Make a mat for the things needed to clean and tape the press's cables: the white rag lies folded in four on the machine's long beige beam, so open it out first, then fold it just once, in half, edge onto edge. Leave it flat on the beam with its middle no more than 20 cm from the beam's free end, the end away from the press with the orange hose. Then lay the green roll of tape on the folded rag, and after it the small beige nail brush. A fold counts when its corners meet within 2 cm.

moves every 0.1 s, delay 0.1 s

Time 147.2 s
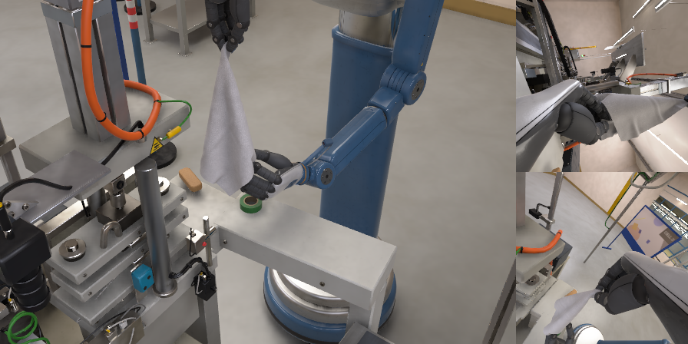C538 R485646557497600502419497559000t524564674i529581678m506569677r482570673l461573655e469570640 L490723557416447511513500599000t521439674i529422677m506426676r482427672l461424655e615730659

hold
hold
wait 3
Li499518493
hold
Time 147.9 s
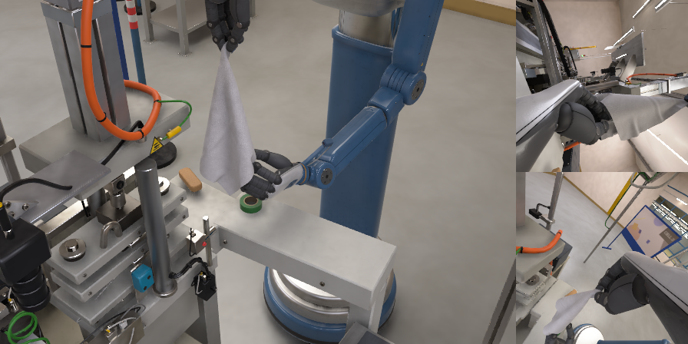C538 R485646557497600502419497559000t524564674i529581678m506569677r482570673l461573655e469570640 L490723557416447511513500599000t521439674i529422678m506426676r482428672l461424655e615730659

hold
hold
hold
hold
hold
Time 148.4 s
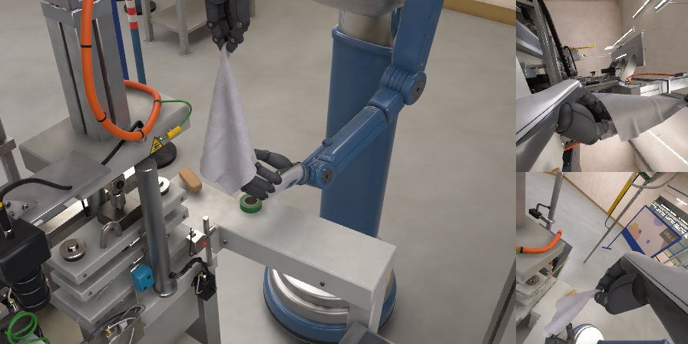C538 R485646557497600502419497559000t524564674i529581678m506569677r482570673l461573655e469570640 L490723557416447511513500599000t521439674i530422678m506426676r482428672l461424655e615730659

hold
hold
hold
hold
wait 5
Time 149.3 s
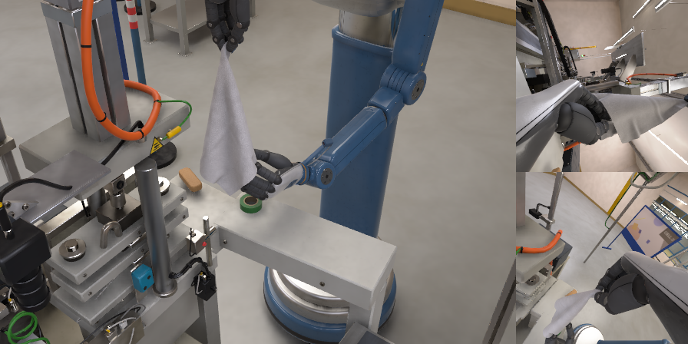C538 R485646557497600502419497559000t524564674i529581678m506569677r482570673l461573655e469570640 L490723557416447511513500599000t521439674i530422678m506426676r482428672l461424655e615730659

hold
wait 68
Lt503480491i499514494m500503498r500498501l500498500
Lt502497498i500502498m500494500r500490501l499491500
Lt500513502i500491500m500487501r500486500l500488500
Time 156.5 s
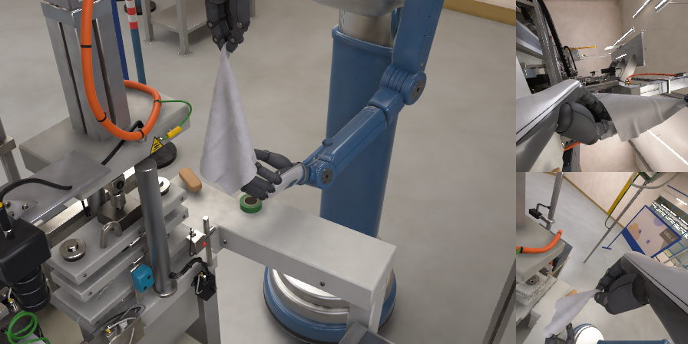C538 R485646557497600502419497559000t524564674i529581678m506569677r482570673l461573655e469570640 L490723557416447511513500599000t521439674i530422678m506426676r482427673l461423655e615730659

Lt500518503i500489501m500486502r500487500
Lt500519503i500489501m500490501r500491500l501491500
Lt500509502i500495501m500496501
Lt500502500i500499500l500496500
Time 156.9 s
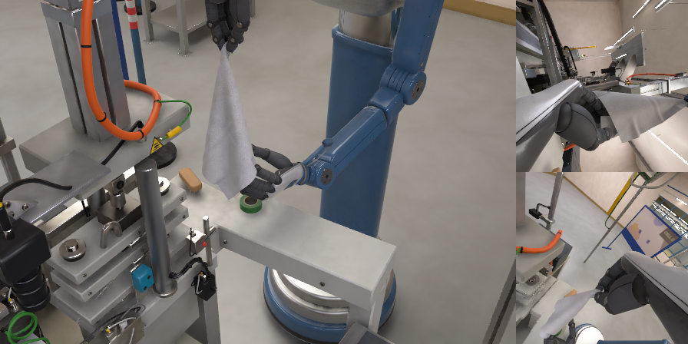C538 R485646557497600502419497559000t524564674i529581678m506569677r482570673l461573655e469570640 L490723557416447511513500599024t521457676i530411678m506411678r482411673l461410655e615730659

Lt500499500
hold
L501499502
L506502501
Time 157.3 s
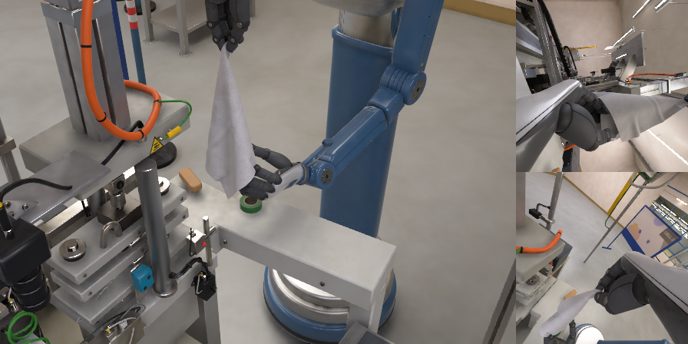C538 R485646557497600502419497559000t524564674i529581678m506569677r482570673l461573655e469570640 L490723557416447511513500599025t521457677i530410678m506410678r482410673l461408655e615730659

L513506500
L525508498e509501500
L537507497e510501506
R501499503500493500500e497504500 L542504496e510501510
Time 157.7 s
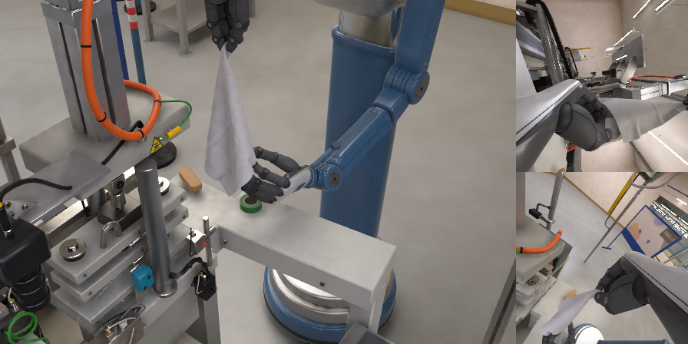C538 R485646557498600502419497559000t524564674i529581678m506569677r482570673l461573655e469570640 L497726556416447510513499599025t521457677i530410678m506410678r482410673l461408655e618731660

R501499503500483500500 L541502497e514500506
R500499503501468499500i500479492 L532499498e514500500
R498498503501455499500 L522499499e510500497
R498498503501448498500 L511498500e503500495
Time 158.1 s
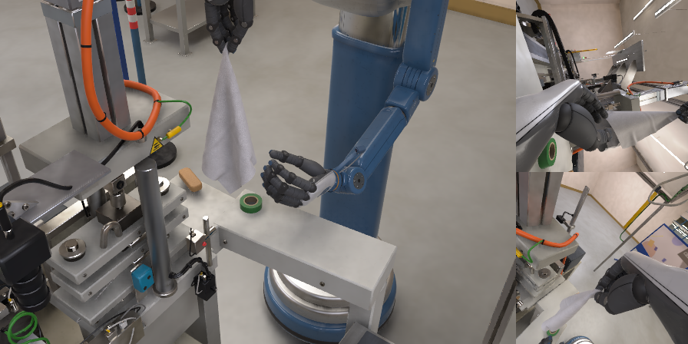C538 R486646557497600503404497529000t524564674i530581678m506569677r482570673l461573655e465568643 L513727554416447511513499599025t521457677i530410678m506410678r482410673l461408655e625731664

R498498504501446498500e457497534 Le499500495
R498499504500445498500e451507537
R499500503500445497500e450512540
R499499502500448497500t502526488
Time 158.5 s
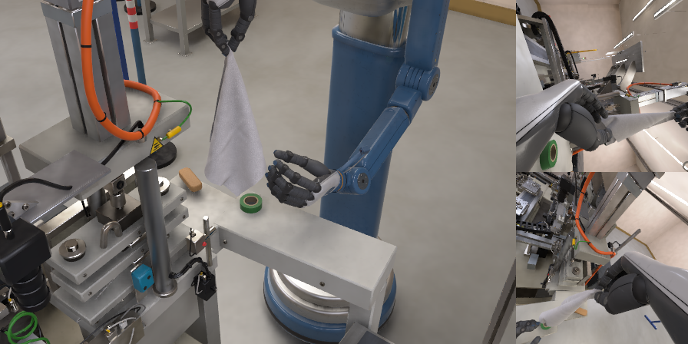C538 R485646557496600504412498452000t524564674i531580678m506568676r482570673l461573655e449565657 L515727554416447511513500599025t521457677i530410678m506410678r482410673l461408655e627731664

R500498502500451497500e457519538
R501499503499454497500
R501498502499459497500m500494497e468524529
R501499502500463497500
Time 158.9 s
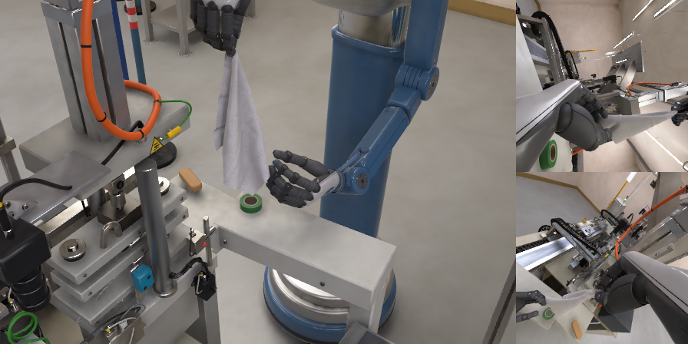C538 R485646557495600503464501407000t523565674i531581678m506568676r482570673l461573655e432571672 L514727554416447511513500599025t521457677i530410678m506410678r482410673l461408655e627731664

R500498501500465497500
R500499501500466496500e483526512 L501499501
R500499501500468496500
R500498501500469497500
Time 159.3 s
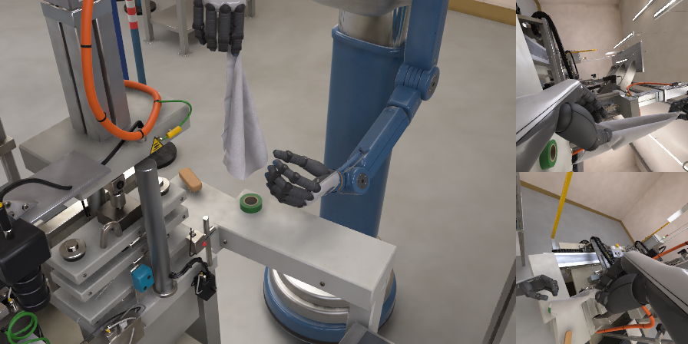C538 R485646557496600503515503401000t522566674i531581678m506567676r482570673l461573655e424579679 L515727554416447511513500599025t521457677i530410678m506410678r482410673l461408655e627731664

R501499501500468497500e492546493
R501499501501467497500e496559485
R501500501501467498500e503563478
R501500501502466498500e510551475
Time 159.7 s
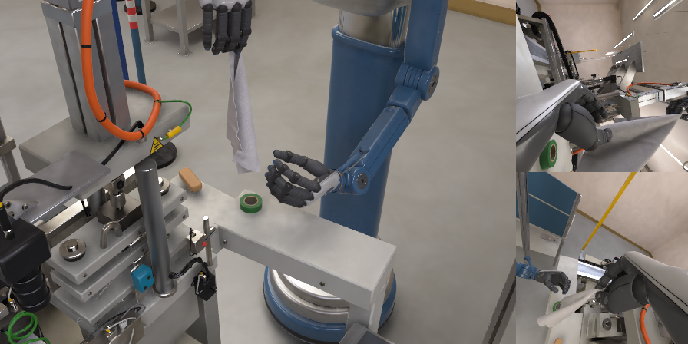C538 R485646557496600501558503419000t522566674i531581679m506566675r482570673l461573655e420595678 L515727554416447511513500599025t521457677i530410678m506410678r482410673l461408655e627731664

R501500501502466498500
R501499502498471498500
R502499504493479498500
R501499505490485498500
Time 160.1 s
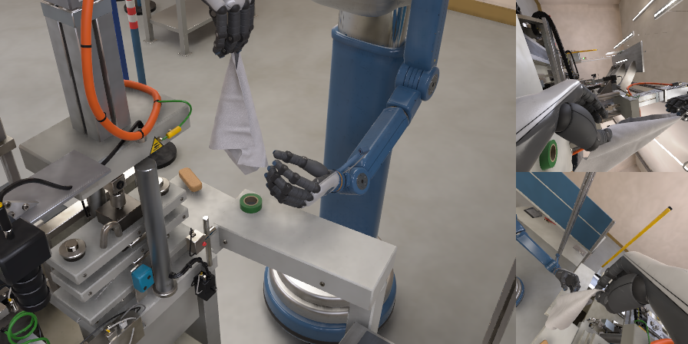C538 R485646557498600497588501452000t522566673i531581679m506566675r482570673l461573655e424611670 L514728554416447511513500599025t521457677i530410678m506410678r482410673l461408655e627731664

R500498506488487498500 L500498503
R499499506488487497500
R499499504488487497500e497517506
R500500503489487497500e498516505
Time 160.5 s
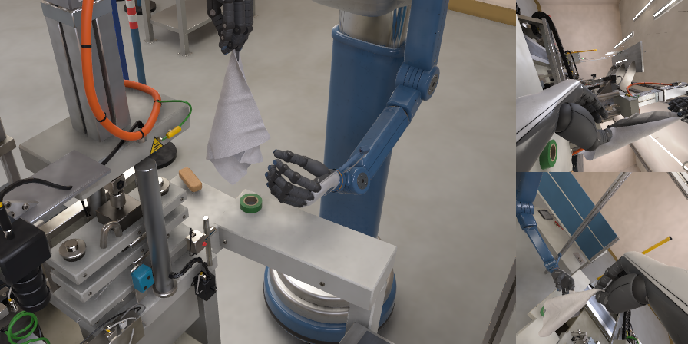C538 R485645558503598479595491471000t522567673i531581679m506566675r482570673l461573655e421618674 L515727554416447511513500599025t521457677i530410678m506410678r482410673l461408655e627731664

R500500502488487497500 L501499500
R500500503488487497500
R501499503488487498500
R501500504489487498500
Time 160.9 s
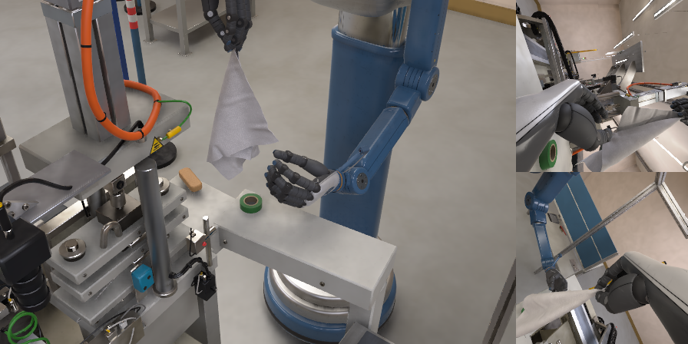C538 R485645557512592463598484492000t522567673i531581679m506566675r482570673l461573655e420625678 L514727554416447511513500599025t521457677i530410678m506410678r482410673l461408655e627731664

R500500503488486498500
R500500503488486497500
R500500502488487498500e504514498
R499501502489487498500
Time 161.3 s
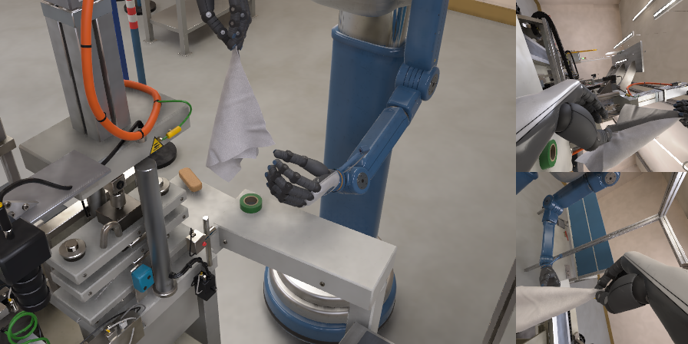C538 R485645558524583450597481515000t522567673i531581679m506566675r482570673l461573655e420633679 L515727554416447511513500599025t521457677i530410678m506410678r482410673l461408655e627731664

R499499502488487498500
R500501502488487498500
R501500501488487498500
R501501501489486498500
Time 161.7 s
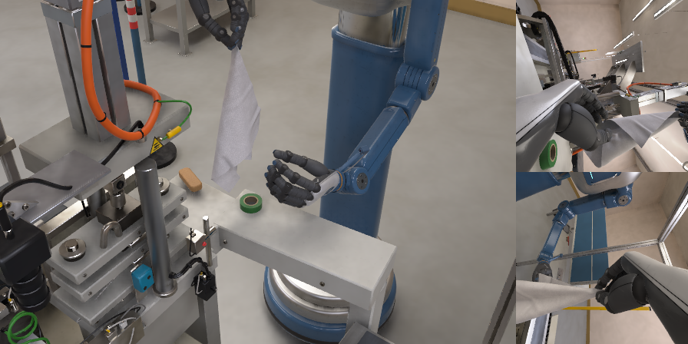C538 R485645557536573441592484536000t522567673i531581679m506566675r482570673l461573655e421640680 L514727554416447511513500599025t521457677i530410678m506410678r482410673l461408655e627730664

R501500501488486498500
R500501501488487498500e508508491
R500500501488487498500
R499501501489487498500
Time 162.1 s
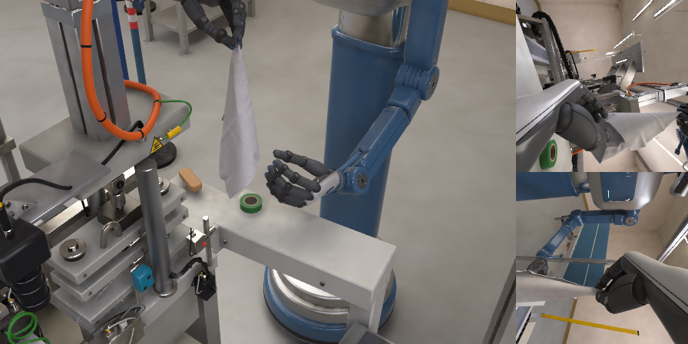C538 R485645557550560438582489556000t522567673i531581679m506566675r482570673l461573655e424645678 L515727554416447511513500599025t521457677i530410678m506410678r482410673l461408655e627730664

R500501501489487498500
R500500500492491499500
R502499500496496500500
hold
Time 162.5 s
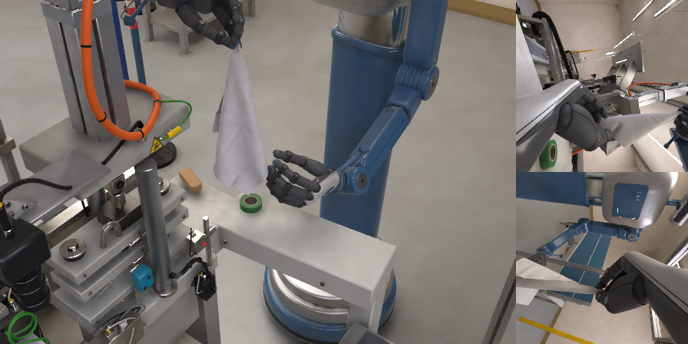C538 R485645557562549439572496569000t522567673i531581679m506566675r482570673l461573655e427648674 L514727554416447511513500599025t521457677i530410678m506410678r482410673l461408655e627730664

R502499502501500501500
hold
hold
hold
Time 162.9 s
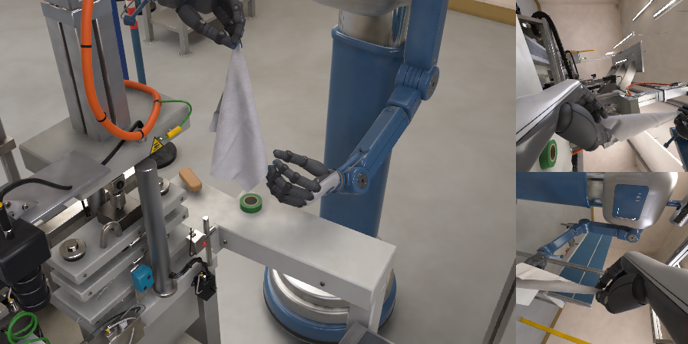C538 R486645557562550439572496570000t522567673i531581679m506566675r482570673l461573655e427648674 L515727554416447511513500599025t521457677i530410678m506410678r482410673l461408655e627730664

hold
R502499501 L501499500
R503499501
hold
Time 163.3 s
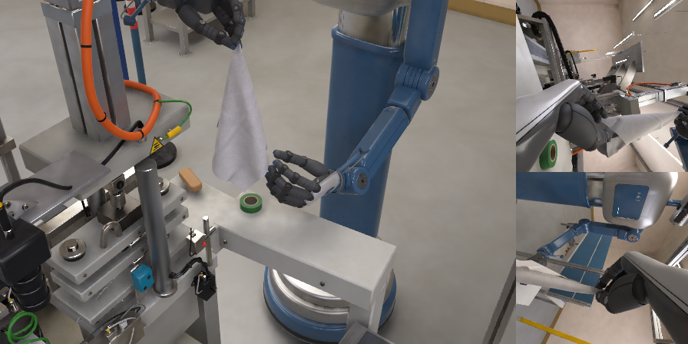C538 R486645557562550439572496570000t522567673i531581679m506566675r482570673l461573655e427648674 L515727554416447511513500599025t521457677i530410678m506410678r482410673l461408655e627730664

hold
hold
hold
hold
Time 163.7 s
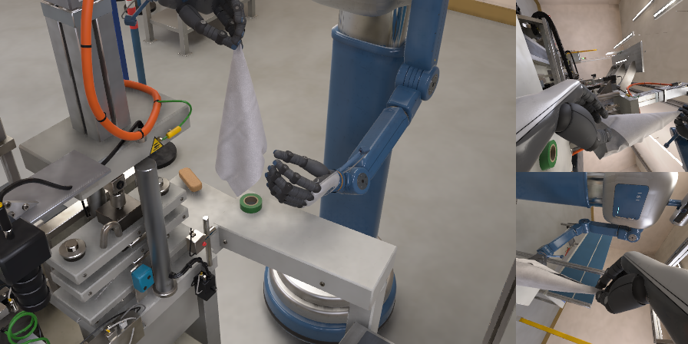C538 R486645557562550439572496570000t522567673i531581679m506566675r482570673l461573655e428648674 L515727554416447511513500599025t521457677i530410678m506410678r482410673l461408655e627730664

hold
hold
R501498501
hold
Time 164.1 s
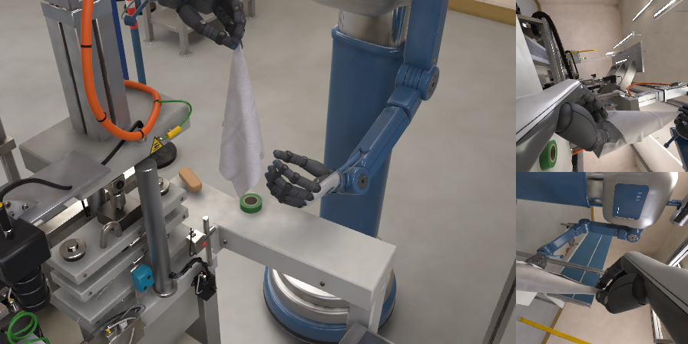C538 R486645557562550439572496570000t522567673i531581679m506566675r482570673l461573655e428648674 L515727554416447511513500599025t521457677i530410678m506410678r482410673l461408655e627730664

hold
hold
hold
hold
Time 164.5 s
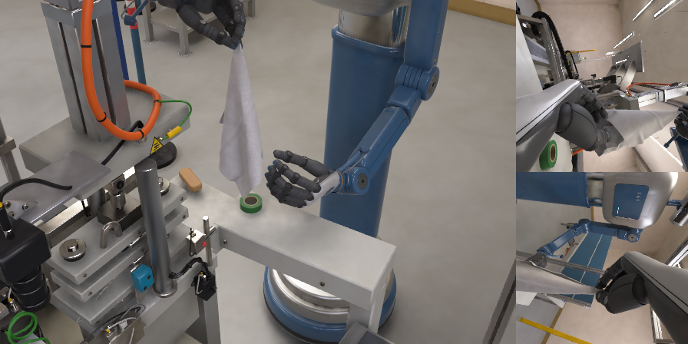C538 R486645557562550439572496570000t522567673i531581679m506566675r482570673l461573655e428648674 L515727554416447511513500599025t521457677i530410678m506410678r482410673l461408655e627730664

hold
hold
hold
hold
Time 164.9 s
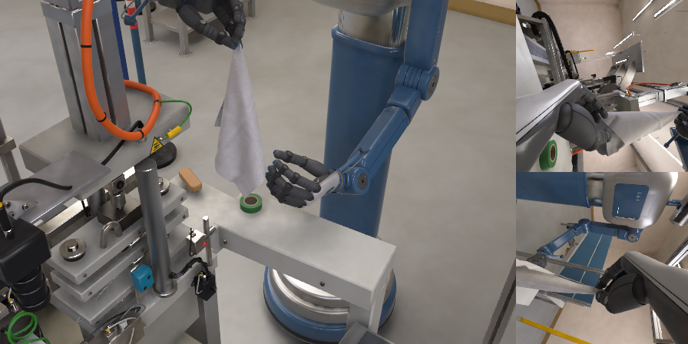C538 R486645557562550439572496570000t522567673i531581679m506566675r482570673l461573655e428648674 L515727554416447511513500599025t521457677i530410678m506410678r482410673l461408655e627730664

hold
hold
hold
hold
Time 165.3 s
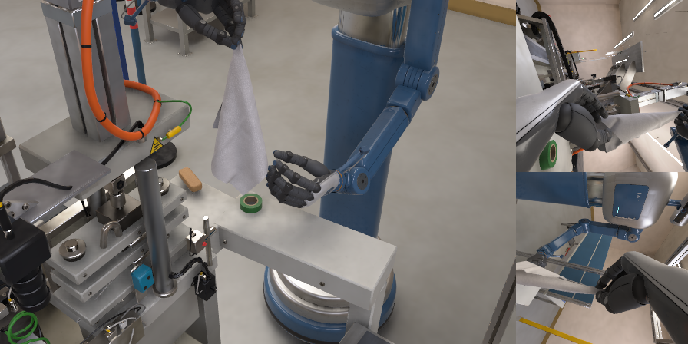C538 R486645557562550439572496570000t522567673i531581679m506566675r482570673l461573655e428648674 L515727554416447511513500599025t521457677i530410678m506410678r482410673l461408655e627730664

hold
hold
hold
hold
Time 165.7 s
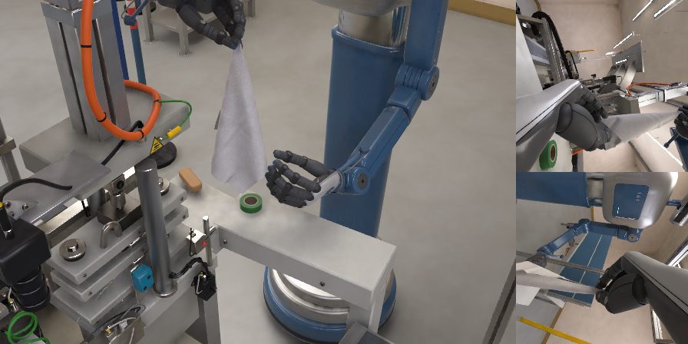C538 R486645557562550439572496570000t522567673i531581679m506566675r482570673l461573655e428648674 L515727554416447511513500599025t521457677i530410678m506410678r482410673l461408655e627730664

hold
hold
hold
hold
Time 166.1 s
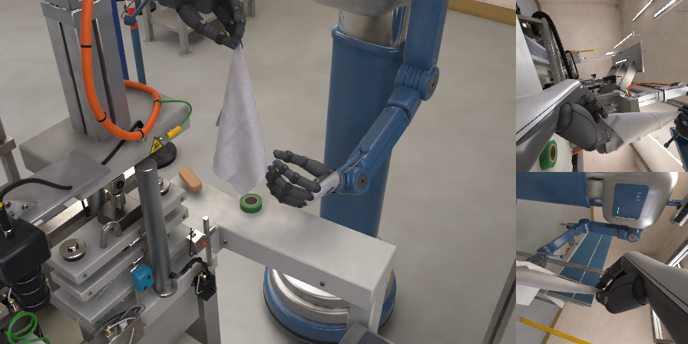C538 R486645557562550439572496570000t522567673i531581679m506566675r482570673l461573655e428648674 L515727554416447511513500599025t521457677i530410678m506410678r482410673l461408655e627730664

hold
hold
hold
hold
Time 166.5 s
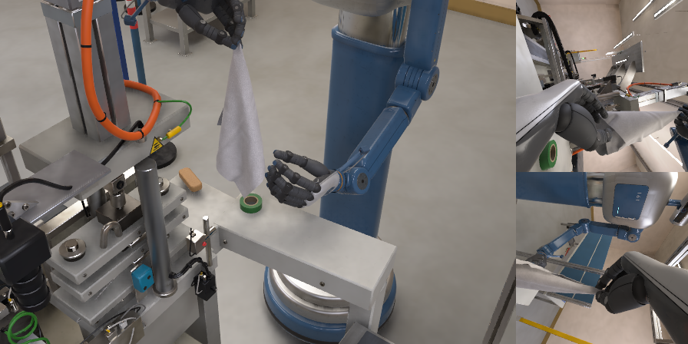C538 R486645557562550439572496570000t522567673i531581679m506566675r482570673l461573655e428648674 L515727554416447511513500599025t521457677i530410678m506410678r482410673l461408655e627730664

hold
hold
hold
hold
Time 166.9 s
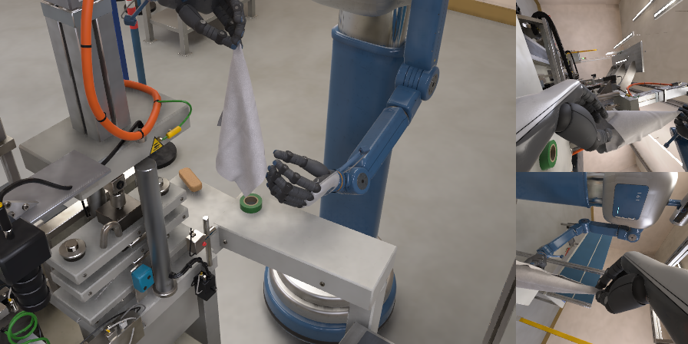C538 R486645557562550439572496570000t522567673i531581679m506566675r482570673l461573655e428648674 L515727554416447511513500599025t521457677i530410678m506410678r482410673l461408655e627730664

hold
hold
hold
hold
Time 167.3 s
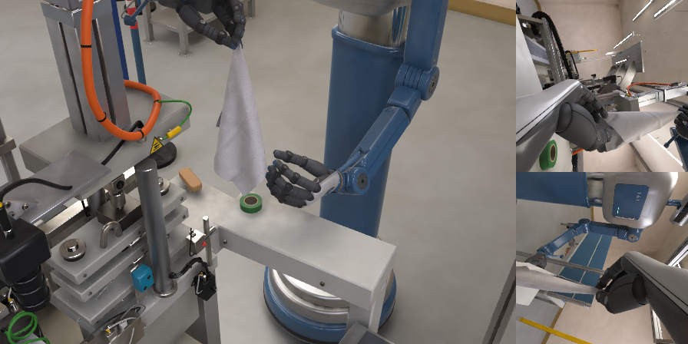C538 R486645557562550439572496570000t522567673i531581679m506566675r482570673l461573655e428648674 L515727554416447511513500599025t521457677i530410678m506410678r482410673l461408655e627730664

hold
hold
hold
hold
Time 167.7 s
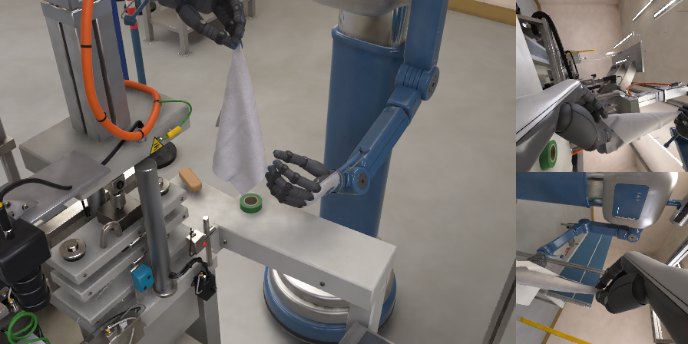C538 R486645557562550439572496570000t522567673i531581679m506566675r482570673l461573655e428648674 L515727554416447511513500599025t521457677i530410678m506410678r482410673l461408655e627730664

hold
hold
hold
hold
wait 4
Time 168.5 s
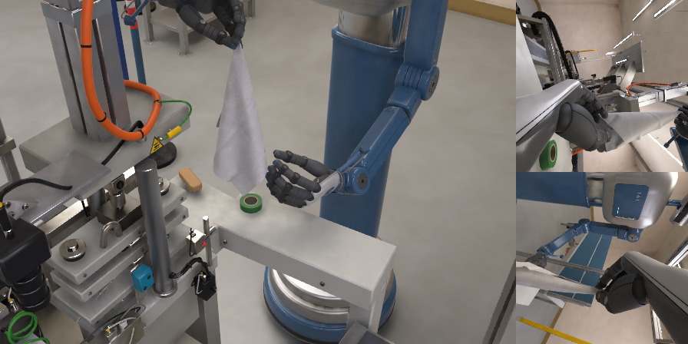C538 R486645557562550439572496570000t522567673i531581679m506566675r482570673l461573655e428648674 L515727554416447511513500599025t521457677i530410678m506410678r482410673l461408655e627730664

hold
hold
hold
hold
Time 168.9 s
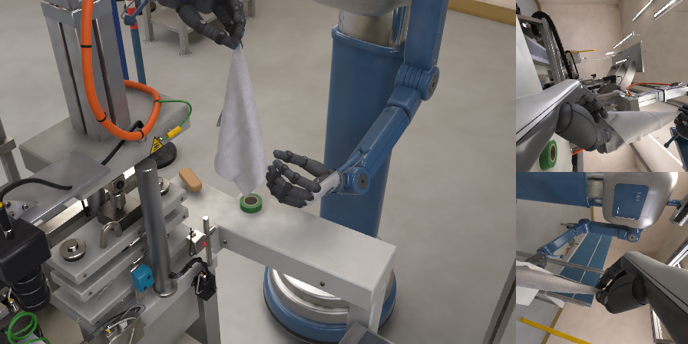C538 R486645557562550439572496570000t522567673i531581679m506566675r482570673l461573655e428648674 L515727554416447511513500599025t521457677i530410678m506410678r482410673l461408655e627730664

hold
hold
hold
hold
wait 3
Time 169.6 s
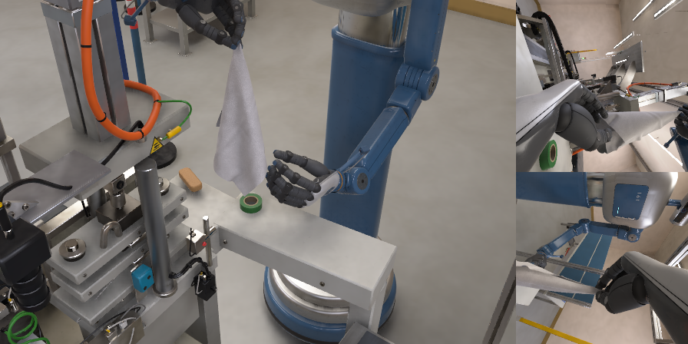C538 R486645557562550439572496570000t522567673i531581679m506566675r482570673l461573655e428648674 L515727554416447511513500599025t521457677i530410678m506410678r482410673l461408655e627730664

hold
hold
hold
hold
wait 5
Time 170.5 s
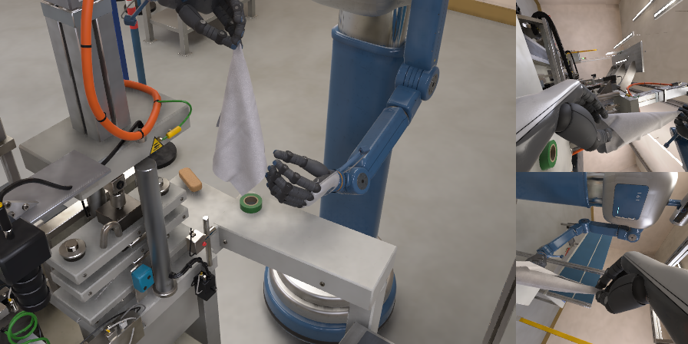C538 R486645557562550439572496570000t522567673i531581679m506566675r482570673l461573655e428648674 L515727554416447511513500599025t521457677i530410678m506410678r482410673l461408655e627730664

hold
hold
hold
hold
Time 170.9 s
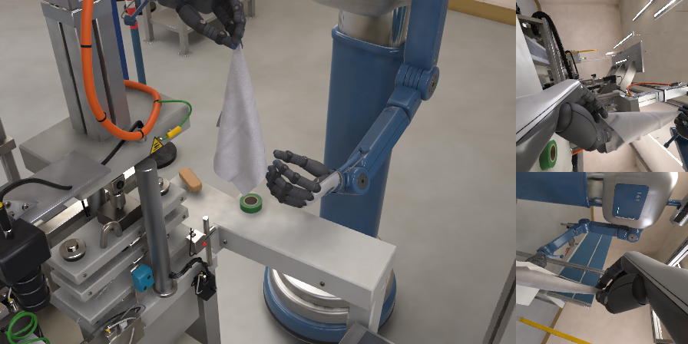C538 R486645557562550439572496570000t522567673i531581679m506566675r482570673l461573655e428648674 L515727554416447511513500599025t521457677i530410678m506410678r482410673l461408655e627730664

hold
hold
hold
hold
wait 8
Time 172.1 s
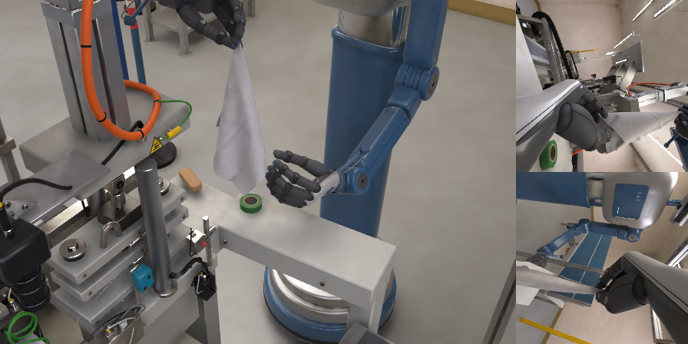C538 R486645557562550439572496570000t522567673i531581679m506566675r482570673l461573655e428648674 L515727554416447511513500599025t521457677i530410678m506410678r482410673l461408655e627730664

hold
hold
hold
hold
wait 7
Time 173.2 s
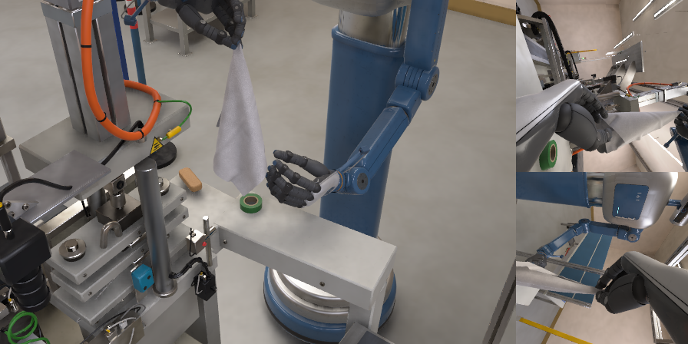C538 R486645557562550439572496570000t522567673i531581679m506566675r482570673l461573655e428648674 L515727554416447511513500599025t521457677i530410678m506410678r482410673l461408655e627730664

hold
R501492502
R501485502 L500499501
R501478502e500487493 L497498502500502500500
R502476501e500485493 L493496502501503500500
R501477501e500484492 L489493503503504500500
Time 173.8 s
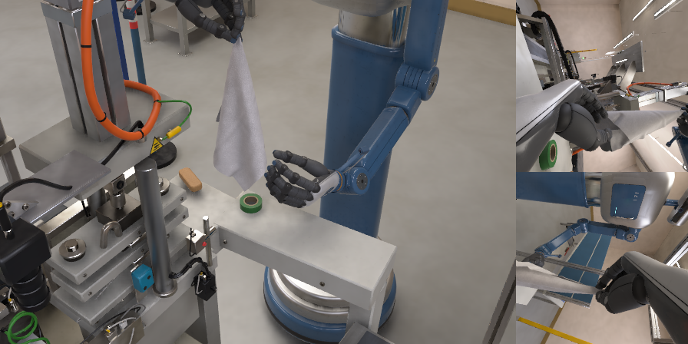C538 R486640557562550439572496570000t522567673i531581679m506566675r482570673l461573655e427645673 L514727554416447511514500599025t521457677i530410678m506410678r482410673l461408655e627731664

R501481501e502489493 L484491504504505500500
R501488502 L481490504504506500500
L479489504505506500500
L481488504504506500500
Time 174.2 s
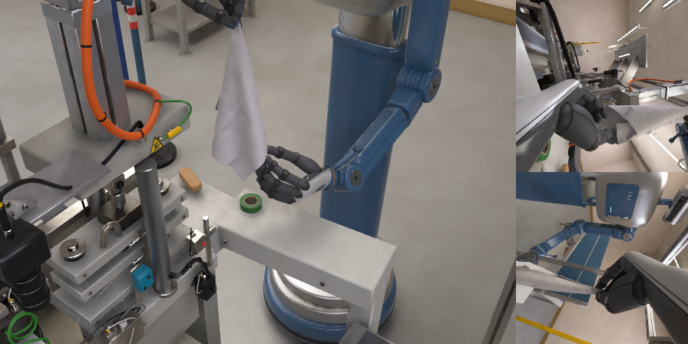C538 R486632557561550439572496569000t522567673i531581679m506566675r482570673l461573655e427641671 L508724555417446515521495598025t521457677i530410678m506410678r482410673l461408655e627730660

L484489504504505500500
L489491503503504500500
L493494503
L497496502
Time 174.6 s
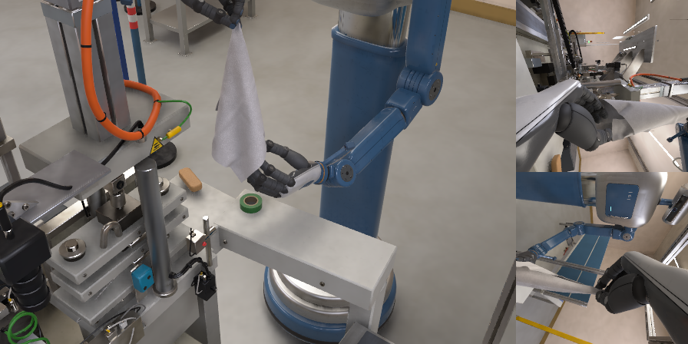C538 R486632557562550439572496570000t522567673i531581679m506566675r482570673l461573655e427641672 L500720556419444518528489595025t521457677i530410678m506410678r482410673l461408655e627730656

hold
hold
hold
hold
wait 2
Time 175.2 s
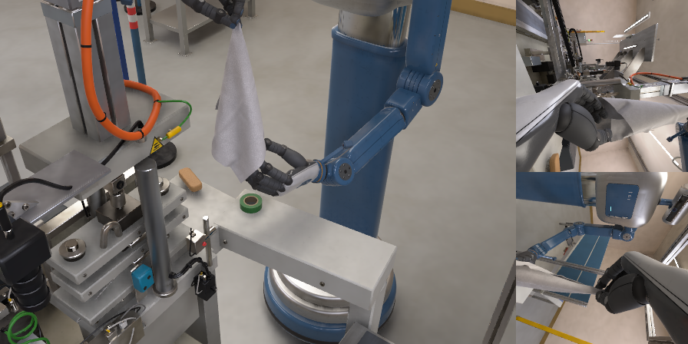C538 R486632557562550439572496570000t522567673i531581679m506566675r482570673l461573655e427641672 L499720557419444518529489595025t521457677i530410678m506410678r482410673l461408655e627730656

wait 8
L497493501
L494487501
L493482502
L495483502
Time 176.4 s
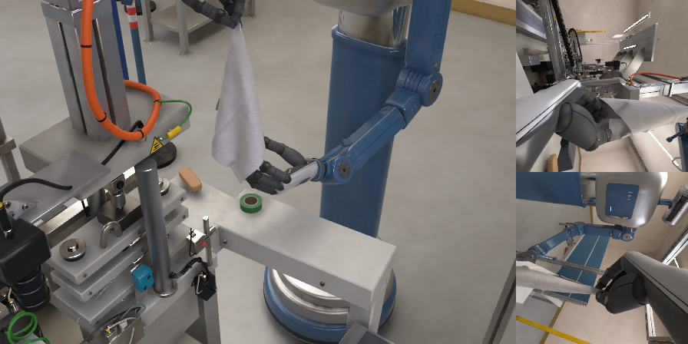C538 R486632557562550439572496570000t522567673i531581679m506566675r482570673l461573655e427641672 L498717557419444518529489595025t521457677i530410678m506410678r482410673l461408655e627730655

L497489502
L500495502
hold
hold
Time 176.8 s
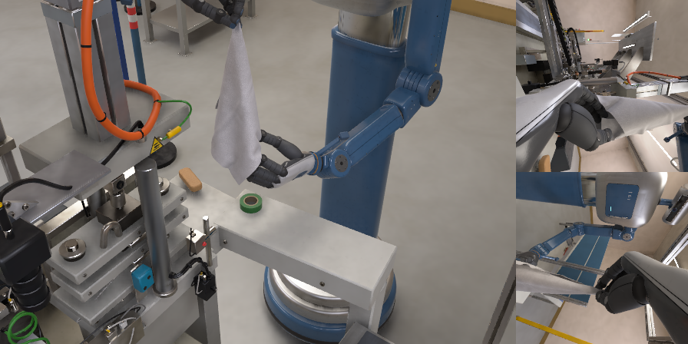C538 R486632557562550439572496570000t522567673i531581679m506566675r482570673l461573655e427641672 L496713557419444518529489595025t521457677i530410678m506410678r482410673l461408655e627730655

hold
hold
hold
hold
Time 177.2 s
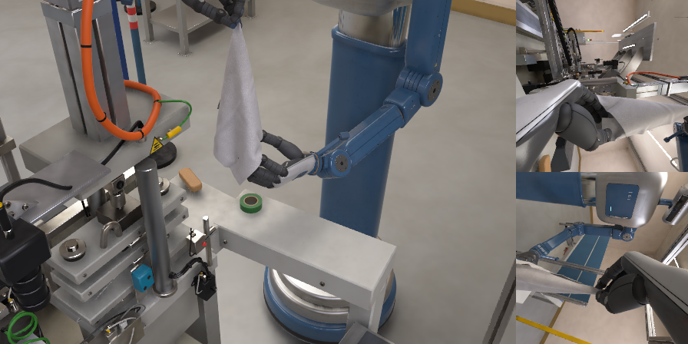C538 R486632557562550439572496570000t522567673i531581679m506566675r482570673l461573655e427641672 L496713557419444518529489595025t521457677i530410678m506410678r482410673l461408655e627730655

hold
hold
hold
hold
